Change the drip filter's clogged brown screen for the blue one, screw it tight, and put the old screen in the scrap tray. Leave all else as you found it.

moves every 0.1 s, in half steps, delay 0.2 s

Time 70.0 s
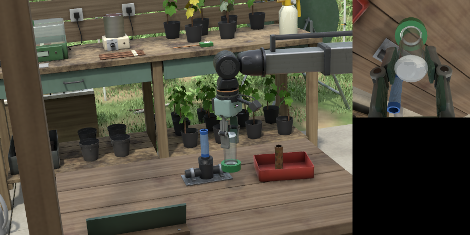C518 R528646653500600500440500420038e553590654

R447412577
R433448598
R426476607
R434494596
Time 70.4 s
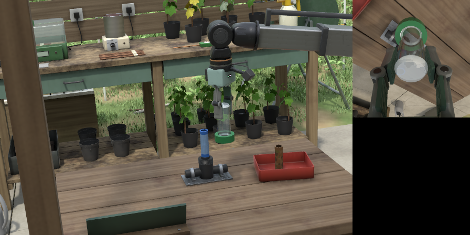C518 R524626660500600500440500420038e548573660

R447500577
R467502548
R484500525
hold
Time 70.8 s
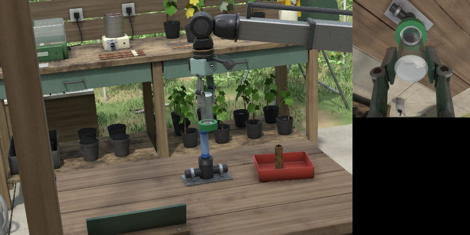C518 R513623675500600500440500420038e537570674

hold
hold
R500518500
R499538498
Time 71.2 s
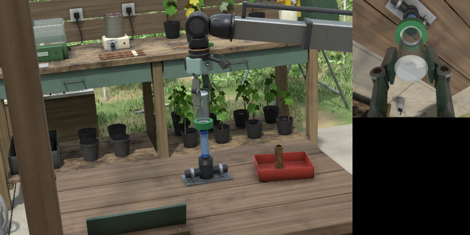C518 R511623678500600500440500420038e535570676

R499564498
R499580498
R500596500
R500600500
